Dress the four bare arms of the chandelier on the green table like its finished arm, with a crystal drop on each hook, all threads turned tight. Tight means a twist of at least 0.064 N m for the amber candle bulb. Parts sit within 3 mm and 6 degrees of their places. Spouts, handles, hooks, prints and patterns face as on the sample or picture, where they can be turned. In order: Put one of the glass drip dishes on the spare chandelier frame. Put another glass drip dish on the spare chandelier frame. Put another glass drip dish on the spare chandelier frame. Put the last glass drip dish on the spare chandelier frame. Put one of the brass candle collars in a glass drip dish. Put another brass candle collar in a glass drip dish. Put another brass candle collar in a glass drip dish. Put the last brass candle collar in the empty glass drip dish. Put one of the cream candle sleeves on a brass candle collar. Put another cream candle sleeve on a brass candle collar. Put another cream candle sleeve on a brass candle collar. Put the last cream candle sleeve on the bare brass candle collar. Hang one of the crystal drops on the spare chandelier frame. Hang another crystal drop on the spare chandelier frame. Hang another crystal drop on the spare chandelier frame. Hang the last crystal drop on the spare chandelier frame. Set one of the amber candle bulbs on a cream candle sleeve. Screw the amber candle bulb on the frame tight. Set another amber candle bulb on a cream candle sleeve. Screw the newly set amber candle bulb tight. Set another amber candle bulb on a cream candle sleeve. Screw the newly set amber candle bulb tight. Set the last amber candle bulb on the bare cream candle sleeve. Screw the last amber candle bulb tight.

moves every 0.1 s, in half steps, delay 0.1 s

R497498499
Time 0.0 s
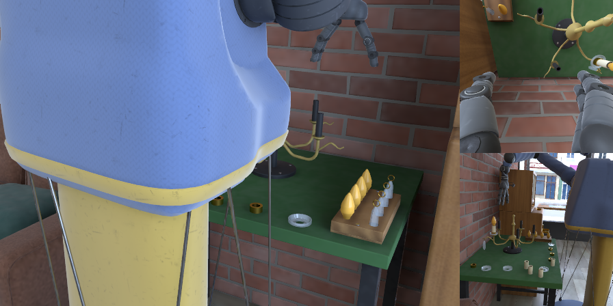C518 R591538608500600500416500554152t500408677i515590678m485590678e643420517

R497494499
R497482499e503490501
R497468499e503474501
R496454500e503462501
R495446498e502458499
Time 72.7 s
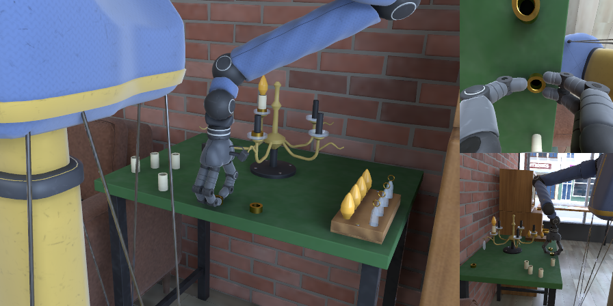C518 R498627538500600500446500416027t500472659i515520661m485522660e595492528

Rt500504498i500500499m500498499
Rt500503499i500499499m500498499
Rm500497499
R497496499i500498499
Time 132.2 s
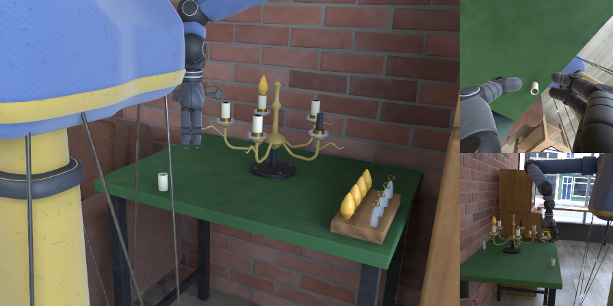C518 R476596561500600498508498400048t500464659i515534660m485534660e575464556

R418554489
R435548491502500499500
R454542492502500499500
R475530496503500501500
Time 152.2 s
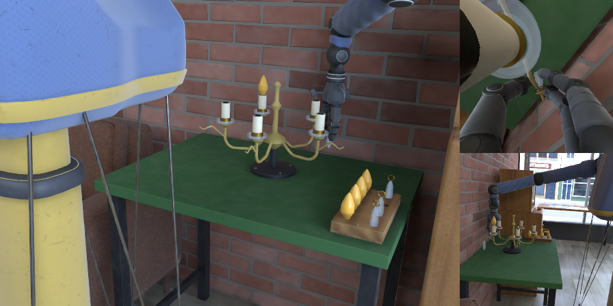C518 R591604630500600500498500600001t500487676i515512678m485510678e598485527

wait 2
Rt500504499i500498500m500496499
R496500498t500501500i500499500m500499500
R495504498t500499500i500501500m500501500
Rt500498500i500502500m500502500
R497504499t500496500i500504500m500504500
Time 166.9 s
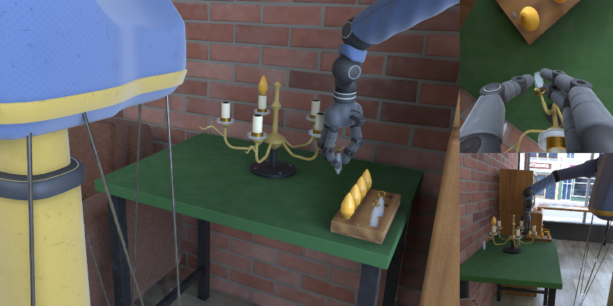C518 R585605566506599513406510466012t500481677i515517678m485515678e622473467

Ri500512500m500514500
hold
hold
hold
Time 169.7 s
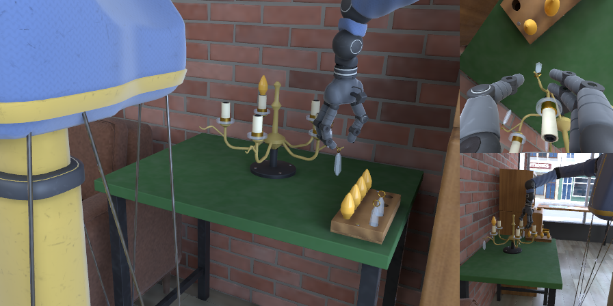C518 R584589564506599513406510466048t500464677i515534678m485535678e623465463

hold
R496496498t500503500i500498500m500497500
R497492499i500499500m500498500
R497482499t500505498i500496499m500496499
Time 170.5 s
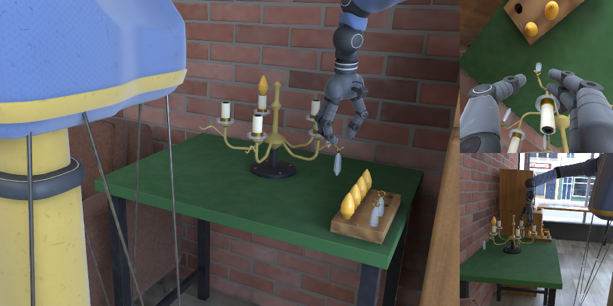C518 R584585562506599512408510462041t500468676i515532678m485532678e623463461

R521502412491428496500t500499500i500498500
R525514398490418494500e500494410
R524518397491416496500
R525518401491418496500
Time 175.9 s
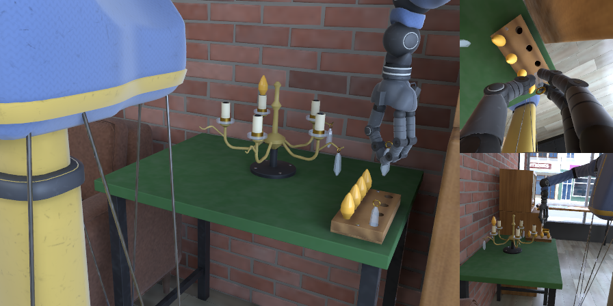C518 R597580511500600500548500412002t500488677i515511678m485513679e618459412

R457398522498514501500e503474517
R441408529498516501500e506476536
R424426536497518499500e513474555
R412442543497520499500e516468574
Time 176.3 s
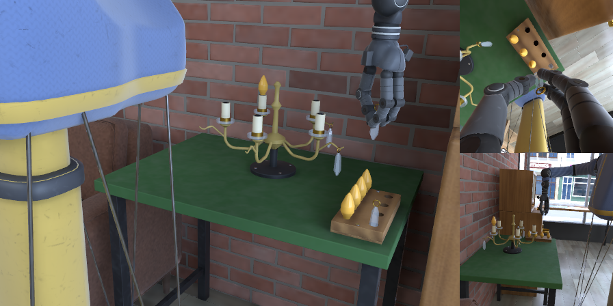C518 R588560516500600501538500407002t500488677i515511678m485513679e619453415

R401456549498520501500e514448593
R398466551499520503500e508430603
R397476549499522503500e499418613
R397480549498522501500e495424622
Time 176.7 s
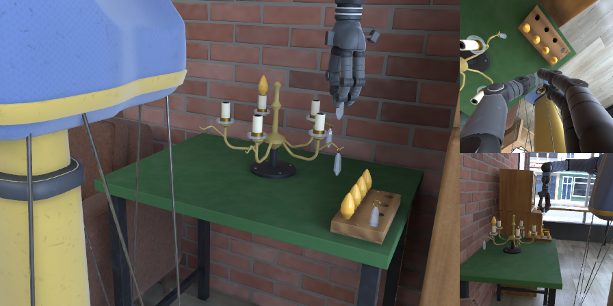C518 R568552526501600500524500403002t500488677i515511678m485513679e621442435

R396486552500520500500e491448627
R397492554501520502500e488470624
R398500555501522502500e484484626
R400502559501522502500e477490630
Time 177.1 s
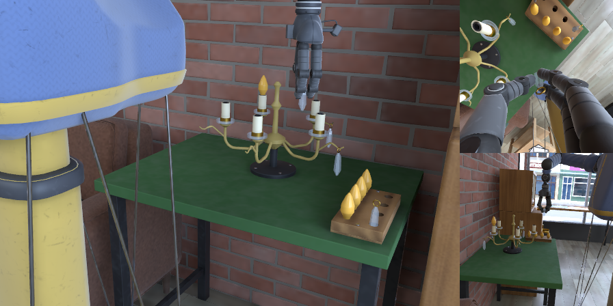C518 R548550536501600500508500400002t500488677i515511678m485513679e619429463

R402508562499520503500e472496629
R406512565501520502500e465502625
R408518566501520502500e461510621
R411520566501520502500e454514618
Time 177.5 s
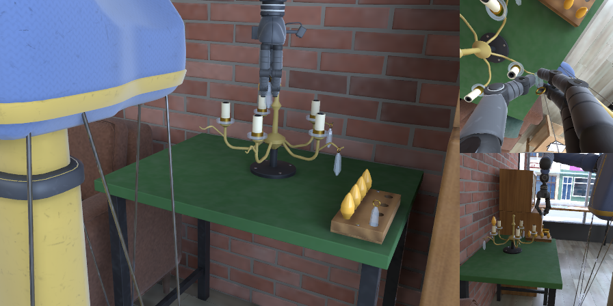C518 R528552550501600499493500400002t500488677i515511678m485513679e612426494

R415526569501520502500
R418530570501522502500
R421534572500522500500
R424538573502520499500e444532596
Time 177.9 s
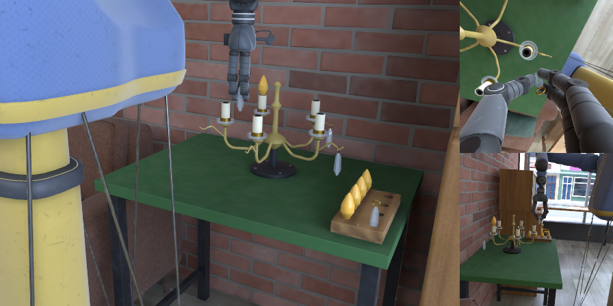C518 R511558565500600499477499403002t500488677i515511678m485513679e601430521

R427542574503520501500e442536588
R429544574503520501500
R434546574502520499500
R435550576502520499500
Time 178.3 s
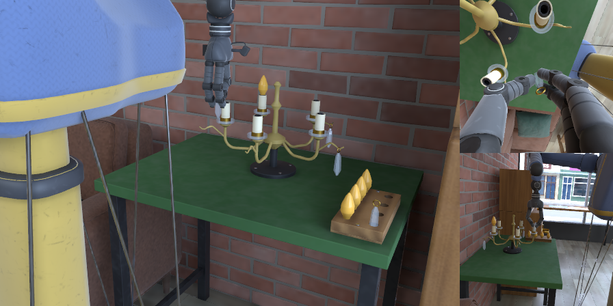C518 R496568581500600499463499407002t500488677i515511678m485513679e587437542

R436550578503520501500e440550564
R437552575503518501500e439552560
R438554574503516501500e437552556
R443554574503514501500
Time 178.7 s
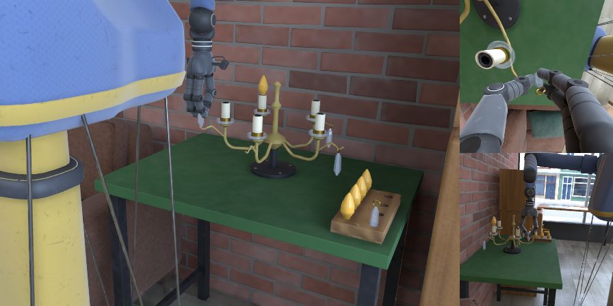C518 R483579597500600499451499413002t500488677i515511678m485513679e573448557

R451560564502512499500
R464558555502510499500
R485558534503510501500
R505552513503508501500e506558494
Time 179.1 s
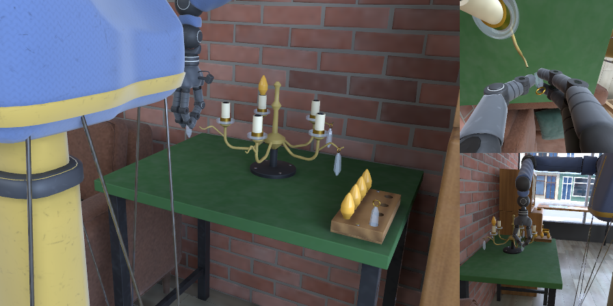C518 R473592610500600499443499418002t500488677i515511678m485513679e560459567

R512538500e515550487
R511522499502502499500e508526493
R505510497e503510498
hold
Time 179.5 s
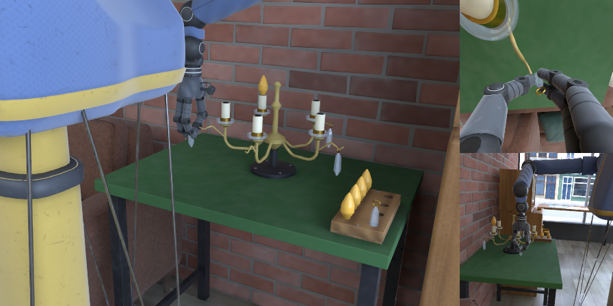C518 R476600611500600499441500420002t500488677i515511678m485513679e561467567

hold
R497498499
hold
hold
R506500499
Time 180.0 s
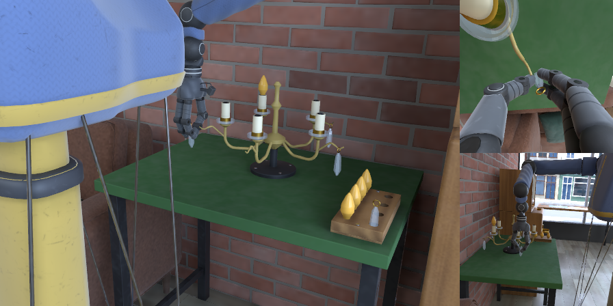C518 R476600611500600500441500420002t500488677i515511678m485513679e561467567

R516500500
R525502500
R527504499500502500500
R524508498
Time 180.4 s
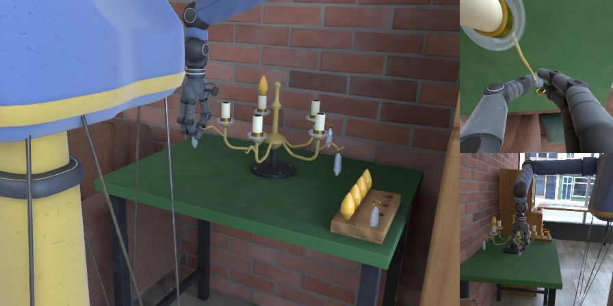C518 R479600611500600500441500420002t500488677i515511678m485513679e563467565

R520508498502500499500
R515510498503500498500
R512510498505500497500
R510510497
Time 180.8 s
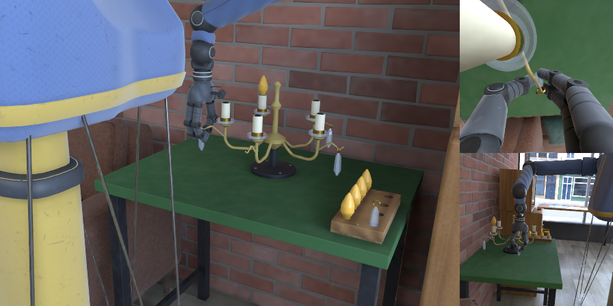C518 R484602611501600501440501420002t500488677i515511678m485513679e567468562

R506510499503500498500
R502506499
hold
hold
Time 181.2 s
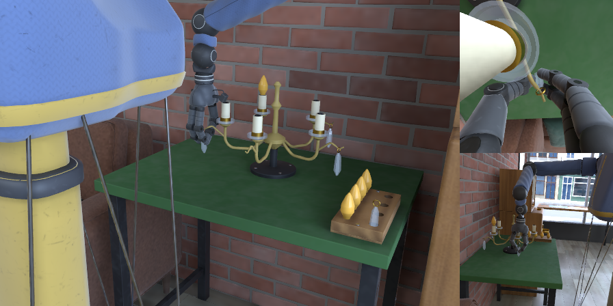C518 R486604611502600503440503420001t500488677i515511678m485513678e568469562

R497498499
hold
Ri500498499m500494497
hold
R497498499
hold
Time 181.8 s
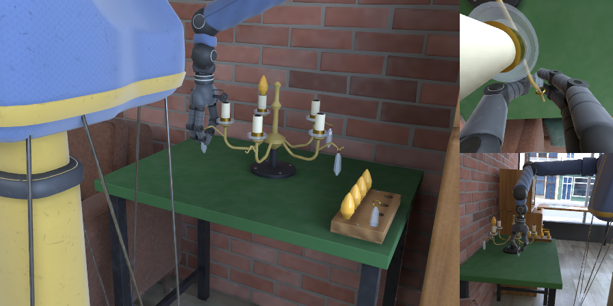C518 R486604611502600503440504420001t500488677i515511678m485513678e568469562

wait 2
Rm500494498
Rt500503499i500499500m500497499
R500502500t500499500i500501500m500501500
R500504500t500498500i500502500m500502500
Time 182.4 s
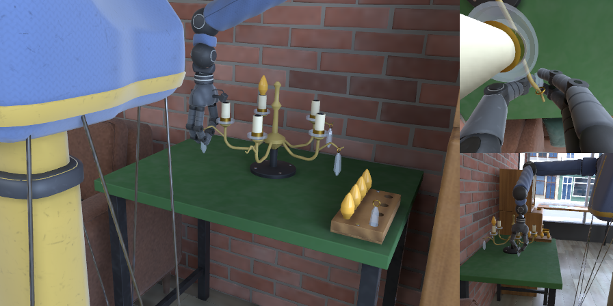C518 R486604611502600503440504420002t500488677i515511678m485513678e568469562

Rt500497500i500503500m500503500
Rt500496500i500505500m500504500
Rt500490500i500510500m500509500
Rt500483500i500518500m500517500
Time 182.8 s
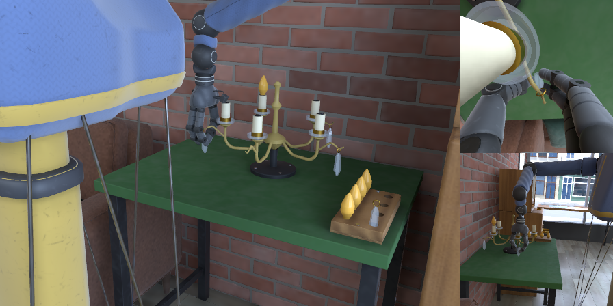C518 R486605611502600503440503420009t500484677i515515678m485517678e568470562

Rt500482500i500519500m500518500
Ri500513500m500512500
hold
hold
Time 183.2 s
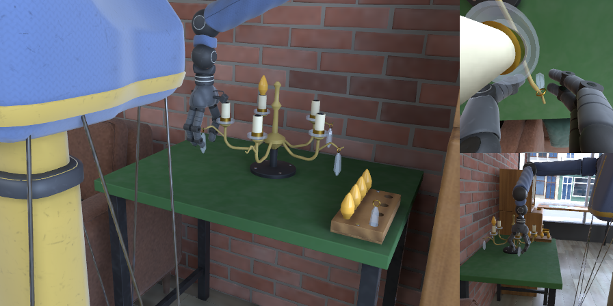C518 R486605611502600503440504420046t500465677i515533678m485534678e568470562

hold
R497496499
R497492499
R496484498
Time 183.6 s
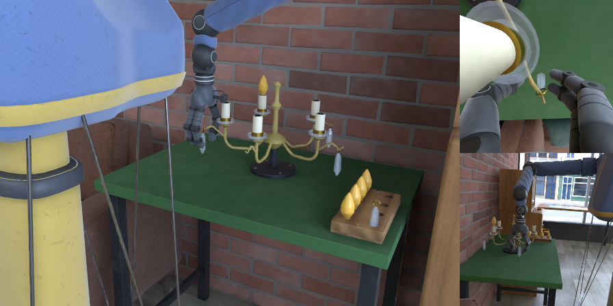C518 R486605611502600503440504420048t500464677i515534678m485535678e568470562

R495478496
R494468494
R495460496
R495454496
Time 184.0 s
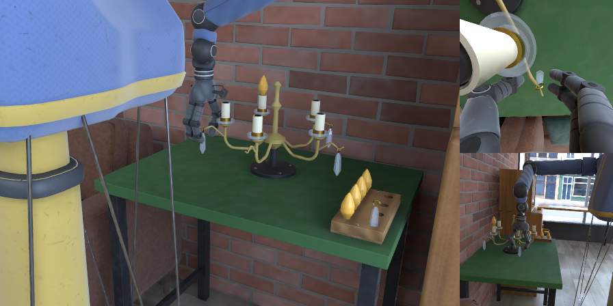C518 R486600610502600503440504420048t500464677i515534678m485535678e569467561

R495452498
R497456499
R497466499
R497478499
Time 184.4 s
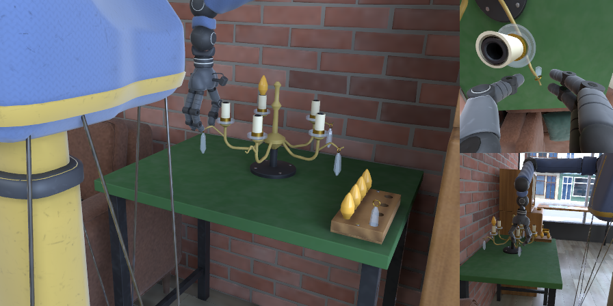C518 R485591610502600503440504420048t500464677i515534678m485535678e570461560

hold
R497496499
hold
hold
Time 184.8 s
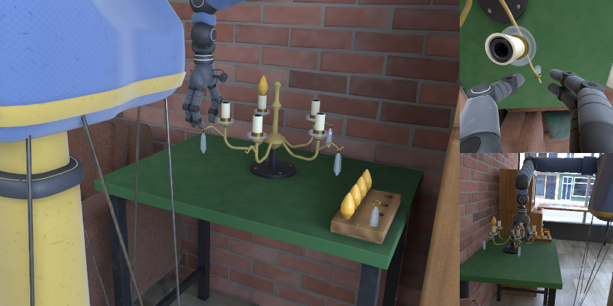C518 R485589610502600503440504420048t500464677i515534678m485535678e570460560

hold
hold
hold
Rt500503500i500498500m500497500
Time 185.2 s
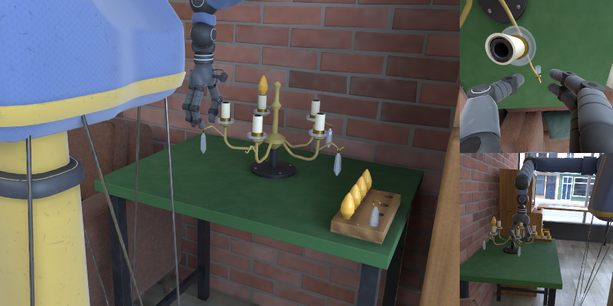C518 R485589610502600503440504420048t500464677i515534678m485535678e570460560

R497494499t500505500i500496500m500495500
R497484499t500504500
R497470499t500503499i500499500m500498500
R497446499500498500500t500506498i500496499m500496499e506458494
R500424496500496500500t500501500i500499500m500499500
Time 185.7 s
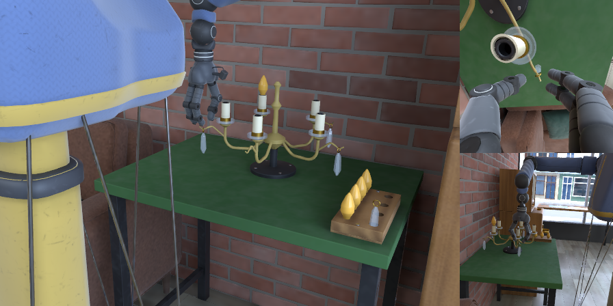C518 R485586610502600503440504420039t500469677i515531678m485530678e570458560

R509412488500494500500t500499500
R522418474497490499500t500497501i500500501
R542434453497488499500
R558454435497484499500e562460435
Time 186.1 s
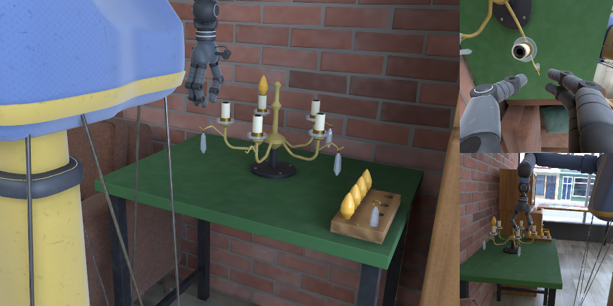C518 R488569607502600503444504417037t500470676i515530678m485529678e574445556

R569470422498482501500e570474424
R574480419498480501500e574482415
R576488418499478498500e573486410
R574496415497474499500e566496410
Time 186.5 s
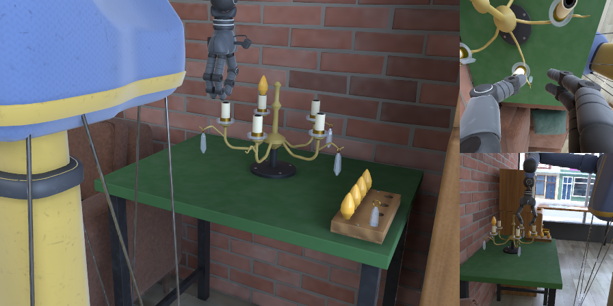C518 R502562592501600503455503411038t500469677i515530678m485529678e588438540

R572496416497474499500e566500405
R573500417497476499500e565500399
R575504417497476499500e563502391
R575506417497474499500e560506386
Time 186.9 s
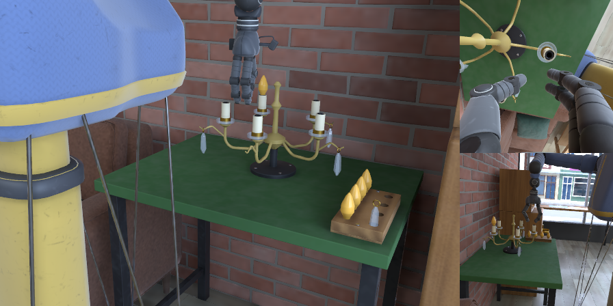C518 R518562574501600503472503404038t500469677i515529678m485529678e602437520

R575508416497474499500e554510384
R573510417497476499500e551514379
R574512419499476498500e543516377
R573516417499476498500e539518370
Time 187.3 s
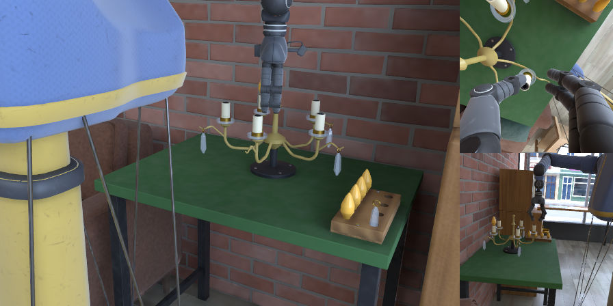C518 R535564556500600502490502400038t500469677i515529678m485529678e614438496

R573518417499476498500e533522367
R571518418499474498500e528526362
R571522418497474499500e520528365
R572524420497476499500e514530361
